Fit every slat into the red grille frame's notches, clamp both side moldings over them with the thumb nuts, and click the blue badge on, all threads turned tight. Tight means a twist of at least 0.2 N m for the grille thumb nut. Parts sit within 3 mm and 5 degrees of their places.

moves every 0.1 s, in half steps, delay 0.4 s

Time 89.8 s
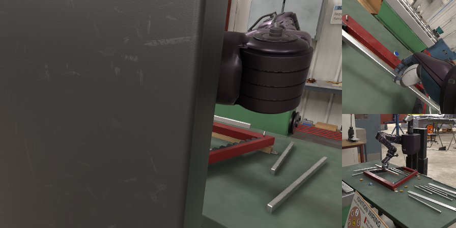C516 R532555464500600500561500579007t512530604i519550605m505550605r492536547l482535543e565487402

R502536504
R500536500
R498524499
hold
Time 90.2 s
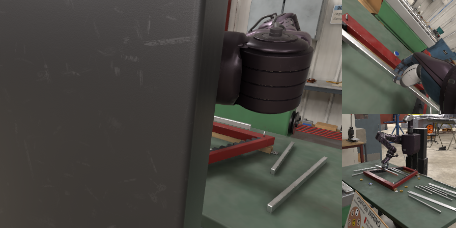C516 R533557465500600500561500579007t512530604i519550605m505550605r492536547l482535543e565487402

hold
hold
R497506498
R495514497
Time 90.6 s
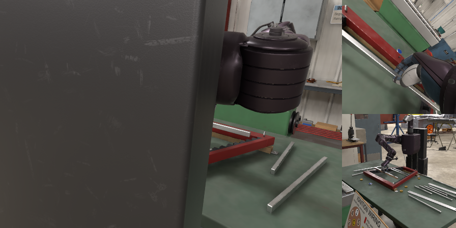C516 R533563465500600500561500579007t512530604i519550605m505550605r492536547l482535543e565492403

R495518497
R495514497t502514495i500493498
R495508494
R493502493
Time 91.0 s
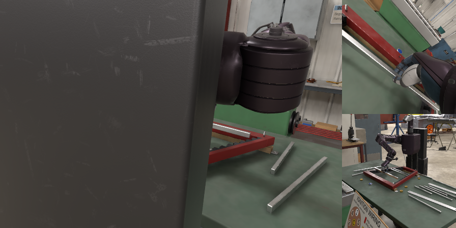C516 R533564465500600500561500579007t512530604i519550605m505550605r492536547l482535543e565493403

R491500491
R490498493
R489498495
R488498499
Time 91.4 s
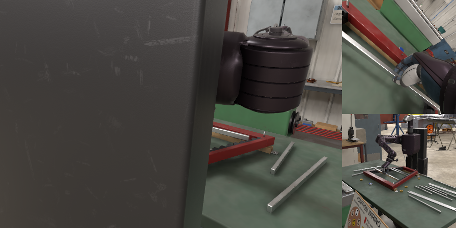C516 R532567464500600500561500580007t512530604i521550605m505550605r492536547l482535543e564495404

R488498504
R489500505
R494502505
R499504504e493498503
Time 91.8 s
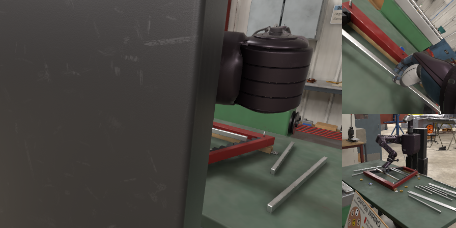C516 R531567463500600500561500579007t513530604i521550605m505550605r492536547l482535543e564495404

R501504506
R501504506
R500504503
R500504503
